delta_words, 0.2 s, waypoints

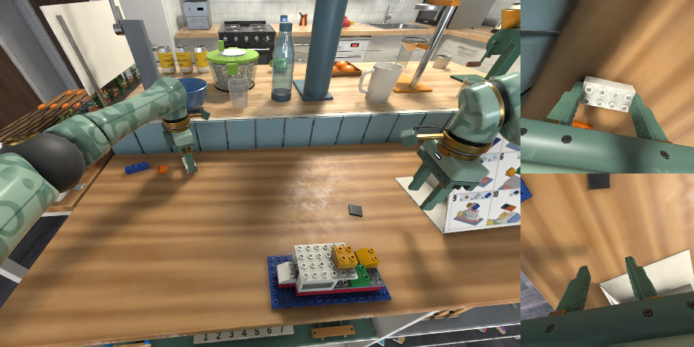R 360 344 308, -1 100 0, 10 0 100, 48. L -228 410 512, 0 100 0, 48 0 -88, 62. Base. Head 10 42. Camera 434, 0 67 74, 100 0 0

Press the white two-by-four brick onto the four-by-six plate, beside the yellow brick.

R right 0 L right 12 up 39 near 12 cw 1 close 10 B500500500
